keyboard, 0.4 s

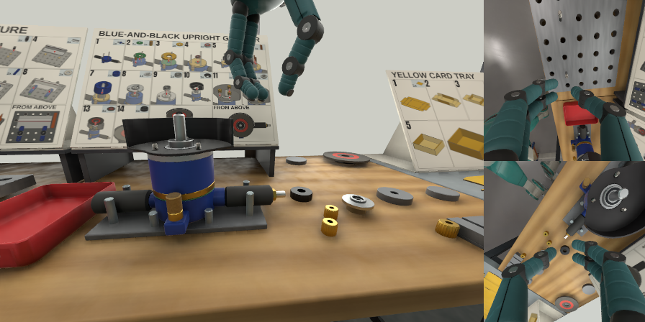R 35 -32 230, 8 99 -6, -75 10 65, 23, tips 0 -21 146, 12 19 147, -12 20 146. L -479 -47 132, 0 100 0, 7 0 100, 19, tips 0 19 145, 12 -18 146, -12 -18 147. Base. Head -6 16. Camera 148, 0 27 96, 100 0 0

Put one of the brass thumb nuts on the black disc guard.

R> d56 f42 s30 i2 q20 j5
